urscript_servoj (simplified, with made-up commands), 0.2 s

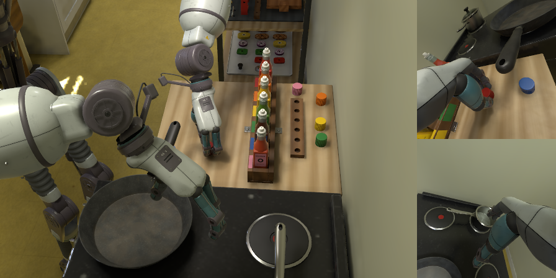R joints 100 49 -84 94 -116 71 -132, 805 -245 325, 0 0 -100, 100 0 0, 119, tips 21 -14 152, 30 130 154, 6 130 155. L joints 100 53 -123 119 36 -36 61, 573 144 30, 0 0 -100, -83 56 0, 25, tips 21 -34 154, 34 -79 155, 9 -81 155. Torso joints 555. Base. Camera 1191 -673 1084, -42 56 -71, 83 55 -5
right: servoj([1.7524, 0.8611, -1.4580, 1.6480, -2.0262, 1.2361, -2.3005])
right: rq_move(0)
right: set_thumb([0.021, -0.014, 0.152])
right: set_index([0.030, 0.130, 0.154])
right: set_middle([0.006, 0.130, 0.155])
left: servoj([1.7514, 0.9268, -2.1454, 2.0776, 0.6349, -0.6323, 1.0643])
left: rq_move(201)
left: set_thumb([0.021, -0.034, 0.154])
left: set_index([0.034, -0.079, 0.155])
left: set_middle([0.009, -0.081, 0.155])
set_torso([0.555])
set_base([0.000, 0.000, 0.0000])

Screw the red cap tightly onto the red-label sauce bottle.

right: servoj([1.7519, 0.8602, -1.4583, 1.6458, -2.0258, 1.2355, -2.3014])
left: servoj([1.7470, 0.9277, -2.1448, 2.0745, 0.6310, -0.6294, 1.0652])
left: rq_move(233)
left: set_thumb([0.022, -0.042, 0.152])
left: set_index([0.033, -0.076, 0.154])
left: set_middle([0.009, -0.078, 0.154])
